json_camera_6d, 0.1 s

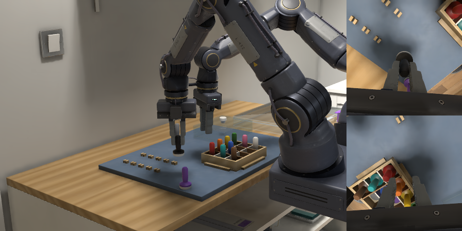R 104 41 1625, 0 97 25, -36 -24 90, 28. L 14 73 1501, 4 97 26, 100 -1 -9, 16. Base. Camera 575, -4 -97 -25
{"right": {"position": [0.104, 0.041, 1.625], "rotation": [-0.934, 0.088, -0.346, -0.357, -0.237, 0.904], "gripper": 0.028}, "left": {"position": [0.014, 0.073, 1.501], "rotation": [0.084, -0.261, 0.962, 0.996, -0.014, -0.091], "gripper": 0.016}, "base": [0.000, 0.000, 0.000]}

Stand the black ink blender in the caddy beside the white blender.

{"right": {"position": [0.083, 0.029, 1.676], "rotation": [-0.967, 0.003, -0.255, -0.247, -0.254, 0.935], "gripper": 0.028}, "left": {"position": [0.054, 0.050, 1.515], "rotation": [0.084, -0.258, 0.963, 0.996, -0.018, -0.092], "gripper": 0.010}, "base": [0.000, 0.000, 0.000]}
